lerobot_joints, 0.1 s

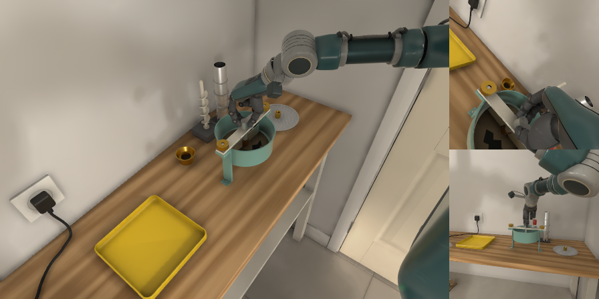R joints 30 57 -49 107 47 -50 21, 519 -199 156, 0 1 -100, 92 40 1, 10, tips 16 35 123, 23 61 125, 5 59 124, -10 40 61, -21 40 55. Torso joints 900. Base. Camera 122 220 640, 53 -46 -71, -69 -73 -4
{"j1.pos": 30.0, "j2.pos": 57.0, "j3.pos": -49.0, "j4.pos": 106.7, "j5.pos": 46.5, "j6.pos": -50.0, "j7.pos": 20.8, "grip.pos": 10, "thumb_x.pos": 15.7, "thumb_y.pos": 35.4, "thumb_z.pos": 122.9, "index_x.pos": 23.2, "index_y.pos": 61.3, "index_z.pos": 124.6, "middle_x.pos": 4.8, "middle_y.pos": 59.2, "middle_z.pos": 123.7, "ring_x.pos": -10.0, "ring_y.pos": 39.8, "ring_z.pos": 60.8, "little_x.pos": -21.0, "little_y.pos": 39.7, "little_z.pos": 54.9, "t1.pos": 900.2, "forward.pos": 0.0, "left.pos": 0.0, "turn_left.pos": 0.0}

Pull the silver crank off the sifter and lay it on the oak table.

{"j1.pos": 30.3, "j2.pos": 56.9, "j3.pos": -48.9, "j4.pos": 106.7, "j5.pos": 46.6, "j6.pos": -50.4, "j7.pos": 20.8, "grip.pos": 0, "thumb_x.pos": 19.5, "thumb_y.pos": 66.6, "thumb_z.pos": 107.6, "index_x.pos": 20.7, "index_y.pos": 44.6, "index_z.pos": 117.8, "middle_x.pos": 5.0, "middle_y.pos": 45.0, "middle_z.pos": 116.4, "ring_x.pos": -10.0, "ring_y.pos": 40.1, "ring_z.pos": 59.2, "little_x.pos": -21.0, "little_y.pos": 39.9, "little_z.pos": 54.1, "t1.pos": 900.2, "forward.pos": 0.3, "left.pos": -0.1, "turn_left.pos": 0.0}
